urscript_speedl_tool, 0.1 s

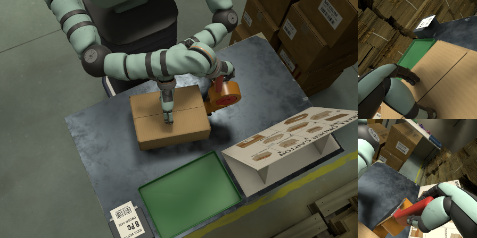R 145 980 540, -9 99 9, 97 7 22, 16, tips 11 26 104, 15 55 105, 2 55 105. L -20 1176 502, 0 100 0, -20 0 98, 60, tips 14 -4 104, 18 -76 105, 4 -77 105. Base. Camera 2092, 2 93 37, 100 -2 0

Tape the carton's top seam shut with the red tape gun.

speedl(in_tool([0.010, -0.024, -0.067, -0.11, 0.01, 0.02]), a=5) # right
rq_move(252) # right
set_thumb([0.000, 0.000, 0.000]) # right
set_index([0.000, 0.000, 0.000]) # right
set_middle([0.000, 0.000, 0.000]) # right
speedl(in_tool([0.000, 0.000, 0.000, 0.00, 0.00, 0.00]), a=5) # left
rq_move(58) # left
set_thumb([0.000, 0.000, 0.000]) # left
set_index([0.000, 0.000, 0.000]) # left
set_middle([0.000, 0.000, 0.000]) # left
set_base([0.000, 0.000, 0.00])
